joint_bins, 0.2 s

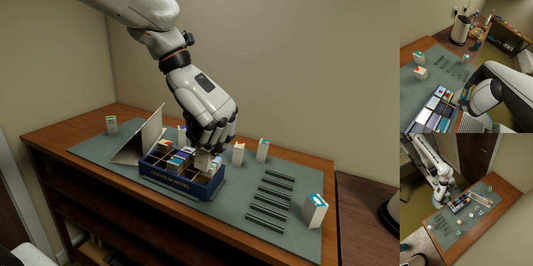R joints -2 -12 120 -55 81 82, 485 -89 171, 13 13 -98, 2 -99 -13, 19, tips 21 39 176, 22 93 178, 9 64 89, -15 61 79, -31 60 72. Torso joints 412. Base. Camera 80 -277 436, 79 40 -46, 47 -88 5

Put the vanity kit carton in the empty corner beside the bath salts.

128 128 129 129 127 128 6 128 128 128 128 128 128 128 128 128 128 128 128 128 128 128 128 128 128 128
